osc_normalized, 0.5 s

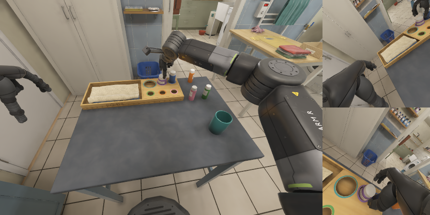R 730 -120 103, 11 0 -99, 99 -2 11, 54, tips 15 12 125, 24 81 125, 6 81 125, -10 41 65, -21 40 59. L 457 300 202, 0 0 -100, -100 0 0, 96, tips 15 12 123, 23 -105 124, 6 -106 126, -10 -40 66, -21 -39 60. Base. Head -9 37. Camera 171 -12 448, 66 -12 -74, -15 -99 3

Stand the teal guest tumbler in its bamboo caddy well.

[-0.447, -0.276, 0.173, -0.003, -0.007, 0.056, -0.64, 0.000, -0.069, 0.000, 0.000, 0.074, 0.000, 0.000, 0.068, 0.000, 0.000, 0.000, 0.006, 0.000, 0.000, 0.000, 0.000, 0.000, 0.000, 0.000, 0.000, 0.000, -1.00, 0.000, 0.000, 0.000, 0.000, 0.000, 0.000, 0.000, 0.000, 0.000, 0.000, 0.000, 0.000, 0.000, 0.000, 0.000, 0.000, 0.000, 0.000, 0.000, 0.000]
